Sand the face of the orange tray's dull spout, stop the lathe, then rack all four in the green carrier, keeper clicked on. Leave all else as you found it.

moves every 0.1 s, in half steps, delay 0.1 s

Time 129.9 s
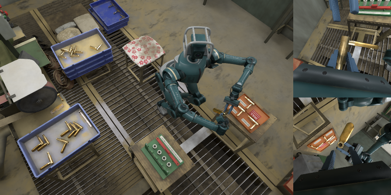C561 R654861404539559571448451570044e568826403 L667876417475573436432534565026e722833516

R507494496496510520500
R504496494497510516500e513476508
R503496495498508513500
R503496497499508509500
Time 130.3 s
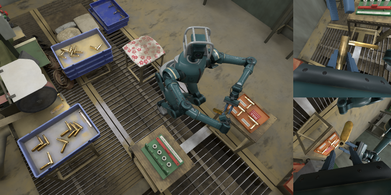C561 R656860403536566567460446574044e571821405 L667875417475573436432534565026e722832516

R503498497498506507500
hold
R500498500499500503500
hold
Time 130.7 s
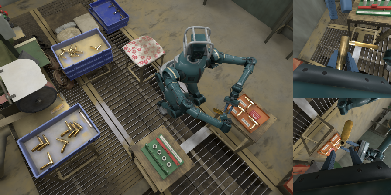C561 R656859402535568565465445576044e572820405 L667876417475573436432534565026e722832516

R500498500
hold
hold
hold
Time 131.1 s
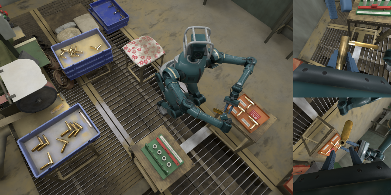C561 R656859402534568565466445576044e572820405 L667876417475573436432534565026e722832516

hold
hold
hold
hold
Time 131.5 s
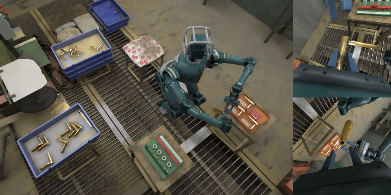C561 R656859402534568565465445576044e572820405 L667876417475573436432534565026e722832516

hold
hold
hold
hold
